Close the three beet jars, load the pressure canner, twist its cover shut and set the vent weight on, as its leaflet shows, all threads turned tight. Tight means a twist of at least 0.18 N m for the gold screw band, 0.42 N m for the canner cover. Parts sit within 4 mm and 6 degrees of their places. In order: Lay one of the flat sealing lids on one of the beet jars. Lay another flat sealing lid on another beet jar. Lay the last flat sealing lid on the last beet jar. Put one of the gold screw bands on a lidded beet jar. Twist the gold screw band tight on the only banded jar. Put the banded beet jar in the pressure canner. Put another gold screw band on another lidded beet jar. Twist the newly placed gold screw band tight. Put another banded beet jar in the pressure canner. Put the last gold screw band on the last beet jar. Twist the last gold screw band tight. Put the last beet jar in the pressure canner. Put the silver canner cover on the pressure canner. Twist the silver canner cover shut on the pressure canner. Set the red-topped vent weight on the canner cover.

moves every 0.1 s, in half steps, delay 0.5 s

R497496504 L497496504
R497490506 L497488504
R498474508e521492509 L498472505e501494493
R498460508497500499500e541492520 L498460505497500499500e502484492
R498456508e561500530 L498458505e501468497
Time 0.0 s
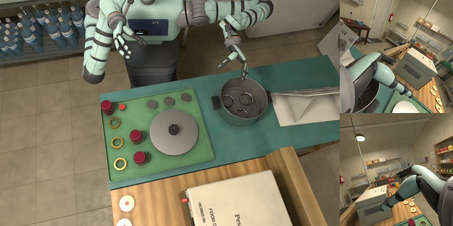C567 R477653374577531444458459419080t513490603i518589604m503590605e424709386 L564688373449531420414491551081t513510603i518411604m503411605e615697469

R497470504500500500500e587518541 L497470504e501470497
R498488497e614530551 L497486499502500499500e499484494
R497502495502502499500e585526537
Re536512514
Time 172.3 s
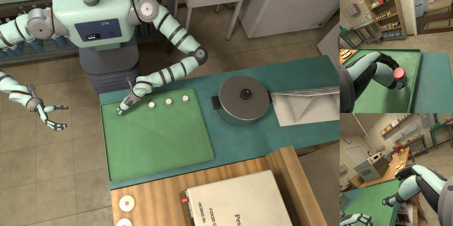C567 R396726342596527508508501400066t513500604i518578606m503579605e297702408 L447766372465591521552500585038t513485604i517436605m504434605e539718418

hold
hold
Lt500495500i500505500m500505500
hold
Lt500495500
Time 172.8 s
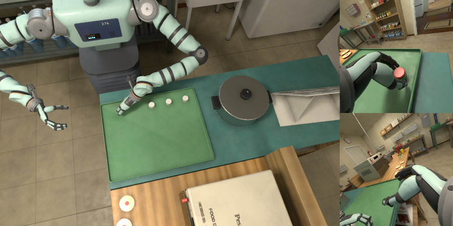C567 R396726342596527508508501400066t513500604i518578606m503579605e297702408 L447766372465591521552500585042t513488604i517434605m504433605e540718418

Lt500496500i500504500m500505500
Lt500496500i500504500
Li500504500m500504500
Lt500496500i500499500m500504500
Lt500501500m500504500
Lt500499500i500502500m499500500
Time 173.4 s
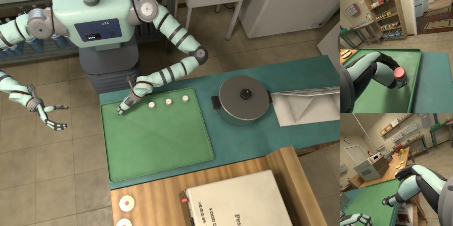C567 R396726342596527508508501400066t513500604i518578606m503579605e297702408 L447766372465591521552500585033t513484604i517438605m504438605e540718418

Lt500495499i500505499m500501499
Lt501491498i500507499
Lt500493499i500505499
L506488503500498500500t500493499m500502500
L515470503500492500500i500505499
L539460503500486500500t501492498m500503499
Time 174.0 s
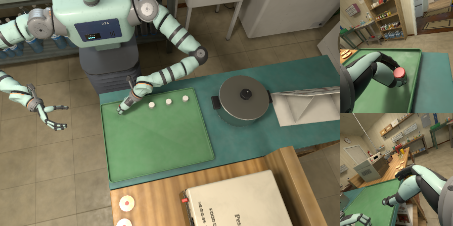C567 R396726342596527508508501400066t513500604i518578606m503579605e297702408 L447766372465591521552500585029t513482605i518439605m504442605e540718418

L572458505500480500500m500503499
L595460506500474500500t501491498i500506499
L605464507500472500500t501490498i499507498m500503499
L610466507500470500500i499508498m500504499
L611468506500470500500
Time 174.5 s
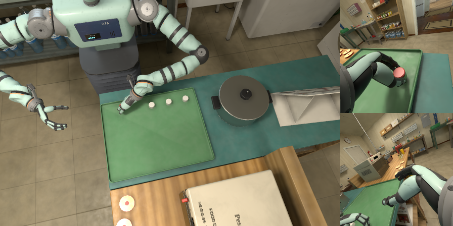C567 R396726342596527508508501400066t513500604i518578606m503579605e297702408 L449763372464591520550500587027t512481604i518441605m504442605e541716419

L611468506502470499500t501489498
L609468505502470499500m500503499
L609468505500470500500
L609468505500470500500
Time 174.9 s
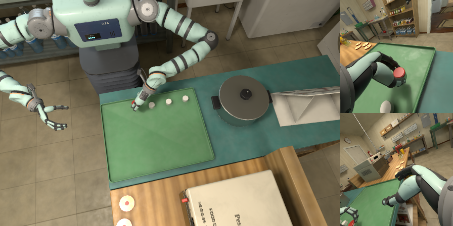C567 R396726342596527508508501400066t513500604i518578606m503579605e297702408 L467755373461591513533500594026t512480604i518441605m503442605e552705433

L607466506500470500500
L609466505499470498500
L609468505501470497500
L607468506502470499500
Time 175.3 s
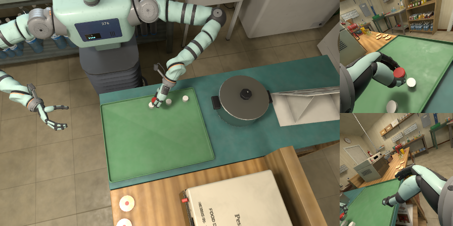C567 R396726342596527508508501400066t513500604i518578606m503579605e297702408 L489749374459591505513500599026t512480604i517441605m503443605e557690451

L607466506500470500500
L609466505499470498500
L610466507501470497500
L608468508502470499500
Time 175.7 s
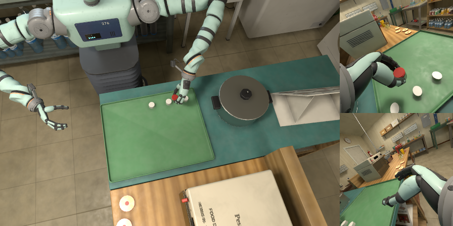C567 R396726342596527508508501400066t513500604i518578606m503579605e297702408 L516742375459591494487500599026t512480604i517441605m503443605e556677465

L607468506500470500500
L607466506499470498500
L607466506499470498500
L607466506500468500500
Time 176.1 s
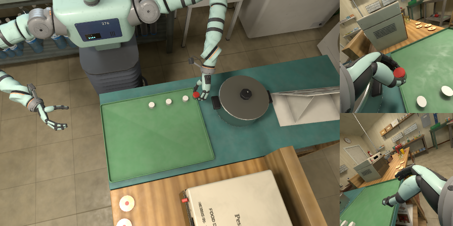C567 R396726342596527508508501400066t513500604i518578606m503579605e297702408 L541735375462591485464500593026t512480604i517441605m503443605e553669472

L604468506502470499500
L599470504501472497500
L581480505501476497500
L555496504499480498500
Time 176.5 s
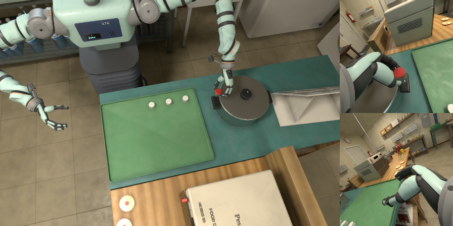C567 R396726342596527508508501400066t513500604i518578606m503579605e297702408 L565728376466591477444500583026t512480604i517441605m503443605e552666474

L529504502499488498500
L508502502
L499498503
hold
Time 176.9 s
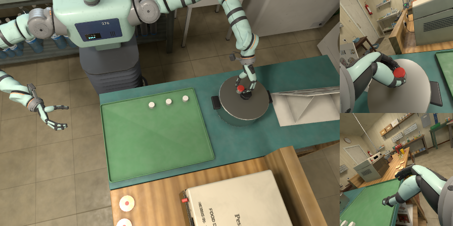C567 R396726342596527508508501400066t513500604i518578606m503579605e297702408 L586722377471591472429499570026t512480604i517441605m503443605e553669472

hold
hold
hold
L496496500
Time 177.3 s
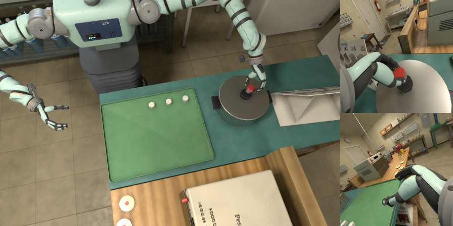C567 R396726342596527508508501400066t513500604i518578606m503579605e297702408 L597722377474591468421499561026t512480604i517441605m503443605e554671470

hold
hold
hold
L498506505501500502500t501491498i500506499
L498514505502498503500
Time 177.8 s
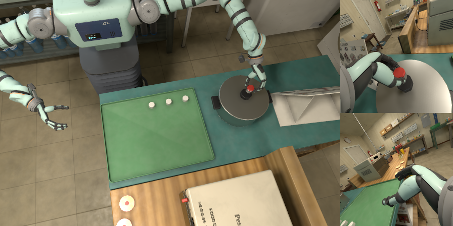C567 R396726342596527508508501400066t513500604i518578606m503579605e297702408 L597722377475591468421500561026t512480604i517441605m503443605e554671470

L500518504t501492498i500505499
L499520503m501502499
L498520501t501493499
L498516501
L497508504
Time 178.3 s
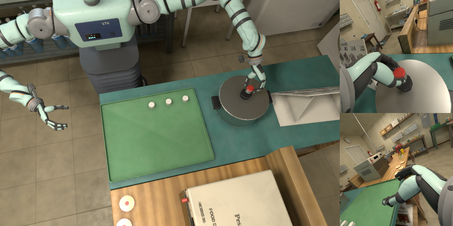C567 R396726342596527508508501400066t513500604i518578606m503579605e297702408 L597723377474591468421499561026t512480604i517441605m503443605e554671470

hold
Li500504499
hold
Lt501495499i500503500m500502500
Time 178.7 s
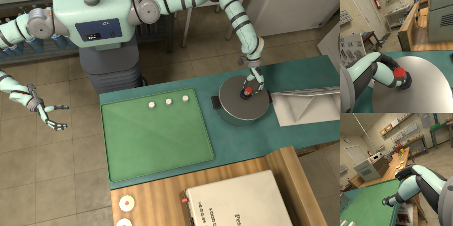C567 R396726342596527508508501400066t513500604i518578606m503579605e297702408 L597728377474591469420498561026t512480604i518441605m504442605e555673469

Lt500498500i500501500m500501500
Lt500501500i500499500m500499500
Lt500501500
Lt500502500i500498500m500498500
Lt500502500i500497500m500497500
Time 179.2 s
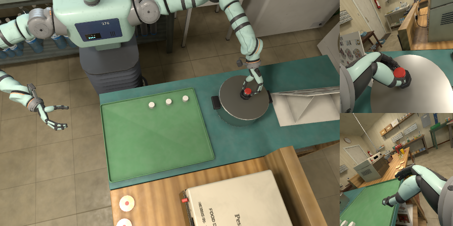C567 R396726342596527508508501400066t513500604i518578606m503579605e297702408 L597730377474591469420498560026t513481605i518441605m504442605e555673469

Lt500506500i500494500m500494500
Lt500507500i500493500m500492500
hold
Lt500503500
hold
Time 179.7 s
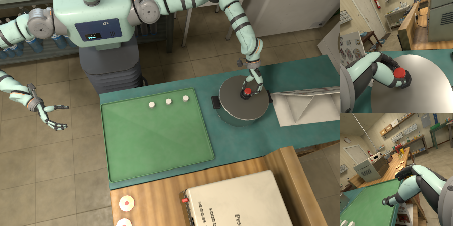C567 R396726342596527508508501400066t513500604i518578606m503579605e297702408 L597730377474591469420498560030t512483605i518440605m504441605e555673469

hold
L498494501
L498478501
L498456505
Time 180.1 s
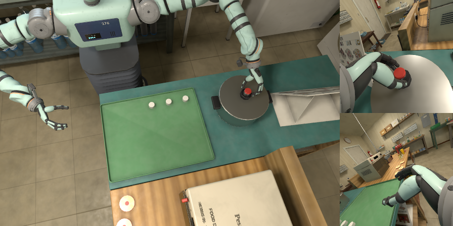C567 R396726342596527508508501400066t513500604i518578606m503579605e297702408 L597730377474591469420498560043t512489605i518433605m504434605e555673469

L496434521
L490424543
L484440573e470450556
L480466596
L480482603
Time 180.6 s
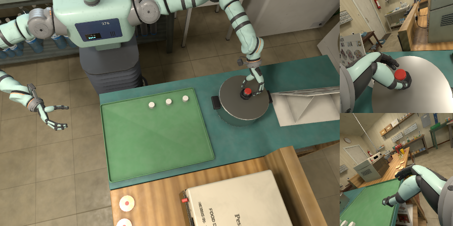C567 R396726342596527508508501400066t513500604i518578606m503579605e297702408 L597727377474591469420498560045t512490605i518432605m504432605e555673469

L482490599501502502500
L486494577
L491496549
L496498525
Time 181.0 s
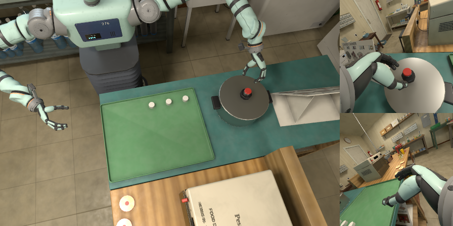C567 R396726342596527508508501400066t513500604i518578606m503579605e297702408 L594714389474591468420499560045t512490605i518432605m504432605e550664477

hold
hold
hold
L497496504
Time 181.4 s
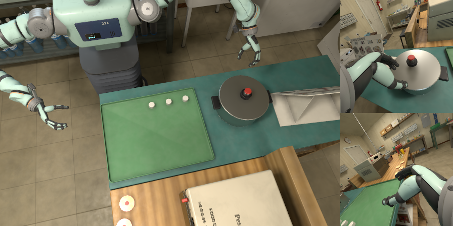C567 R396726343596527508508501400066t513500604i518578606m503579605e297702408 L591712407474591468421498561045t512490605i518432605m504432605e540656491

hold
hold
hold
hold
hold
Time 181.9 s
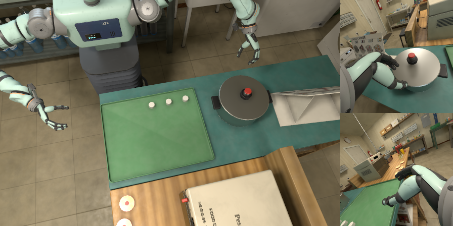C567 R396726342596527508508501400066t513500604i518578606m503579605e297702408 L591712409473591469421498561045t512490605i518432605m504432605e539656493

hold
hold
hold
hold
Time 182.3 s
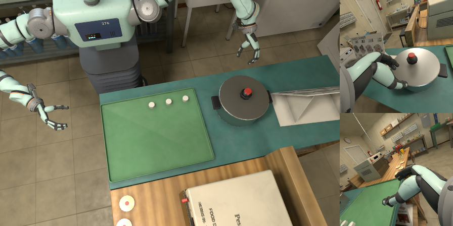C567 R396726342596527508508501400066t513500604i518578606m503579605e297702408 L591712409473591469421498561045t512490605i518432605m504432605e539656493

hold
hold
hold
hold
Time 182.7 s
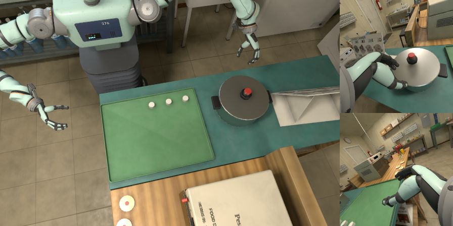C567 R396726342596527508508501400066t513500604i518578606m503579605e297702408 L591712409473591469421498561045t512490605i518432605m504432605e539656493

done
